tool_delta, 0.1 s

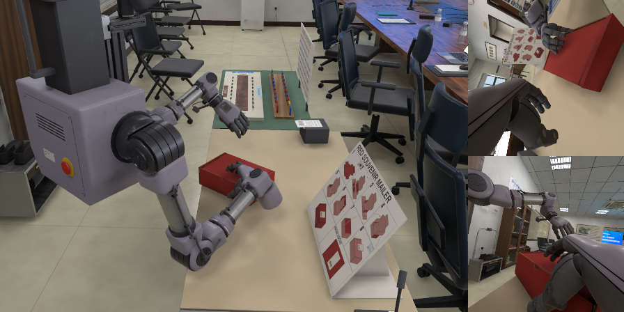R -4 818 1323, -57 66 49, 1 -59 81, 85, tips 15 -3 124, 25 97 125, 5 97 125, -15 96 122, -38 95 107. L 17 747 1596, 40 87 29, -59 0 81, 40, tips 15 -19 124, 23 -75 126, 5 -74 125, -13 -75 122, -34 -75 110. Base. Camera 1664, 1 47 88, 100 -1 0

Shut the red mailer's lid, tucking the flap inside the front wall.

R501500500501501501499t500500500i500499500m500500499r500498500l500496501 L501500500500500500501t500500500i500500500m500500500r500500499l500500500 B500500500
